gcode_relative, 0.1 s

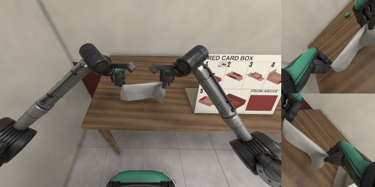R 496 -111 954, 1 -2 -100, 98 20 0, 0, tips 16 43 126, 22 55 127, 4 51 126, -13 47 122, -28 49 109. L 498 92 955, 0 0 -100, -97 22 0, 0, tips 12 -46 123, 23 -51 126, 3 -47 126, -13 -47 121, -28 -49 109. Base. Head 0 42. Camera 132 0 1306, 66 0 -75, 0 -100 0

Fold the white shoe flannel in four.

T1 G91 G1 X-9.5 Y0.4 Z-0.6 A0.0 B0.0 C0.0 S0.2
T2 G91 G1 X-9.4 Y0.6 Z-0.6
